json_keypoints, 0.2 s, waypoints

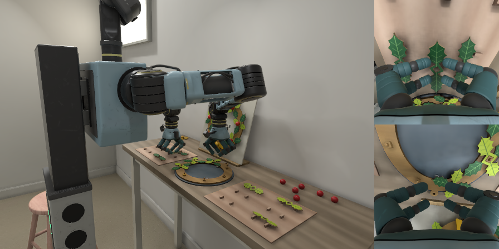R 474 -55 47, 1 -5 -100, -14 99 -5, 25, tips 19 -21 109, 19 21 108, -19 21 109, -19 -21 109. L 369 169 11, 0 0 -100, 100 8 0, 17, tips 19 17 108, 19 -16 108, -19 -16 108, -19 16 108. Base. Camera -178 -749 397, 56 80 -22, 82 -57 1
{"right": {"points": [472.6, -48.5, 167.2, 477.1, -77.2, 48.6, 470.9, -32.3, 46.2], "thumb": [18.6, -20.9, 108.8], "index": [18.6, 20.7, 108.4], "middle": [-18.6, 20.8, 108.6], "ring": [-18.6, -20.6, 108.7]}, "left": {"points": [368.4, 169.2, 130.5, 387.0, 170.8, 10.6, 350.4, 168.0, 10.5], "thumb": [18.6, 16.6, 108.1], "index": [18.6, -16.3, 108.2], "middle": [-18.6, -16.1, 108.5], "ring": [-18.6, 16.0, 108.2]}, "base": [0.0, 0.0, 0.000]}

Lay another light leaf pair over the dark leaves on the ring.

{"right": {"points": [459.0, -97.3, 168.2, 476.1, -129.4, 51.6, 454.5, -89.4, 46.4], "thumb": [18.6, -20.3, 108.6], "index": [18.6, 20.7, 109.4], "middle": [-18.6, 21.6, 108.5], "ring": [-18.6, -20.1, 108.6]}, "left": {"points": [382.4, 134.2, 165.0, 399.4, 133.1, 45.0, 365.9, 135.5, 44.9], "thumb": [18.6, 14.9, 107.2], "index": [18.6, -13.9, 107.1], "middle": [-18.6, -13.8, 107.1], "ring": [-18.6, 14.9, 107.2]}, "base": [0.0, 0.1, 0.000]}
